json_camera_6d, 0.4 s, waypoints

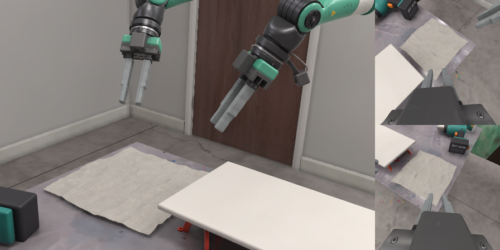R -117 -56 1011, -15 94 -31, -98 -11 15, 23. L 60 -7 907, -57 80 20, -20 -37 91, 23. Base. Camera 1339, 4 -93 -36
{"right": {"position": [-0.117, -0.056, 1.011], "rotation": [-0.105, -0.329, -0.939, -0.983, -0.112, 0.149], "gripper": 0.023}, "left": {"position": [0.060, -0.007, 0.907], "rotation": [-0.797, -0.479, -0.369, -0.201, -0.366, 0.909], "gripper": 0.023}, "base": [0.000, 0.000, 0.000]}

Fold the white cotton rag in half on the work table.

{"right": {"position": [-0.120, 0.027, 1.041], "rotation": [-0.104, -0.328, -0.939, -0.982, -0.113, 0.149], "gripper": 0.023}, "left": {"position": [0.057, 0.077, 0.936], "rotation": [-0.797, -0.479, -0.369, -0.201, -0.366, 0.909], "gripper": 0.023}, "base": [0.000, 0.000, 0.000]}
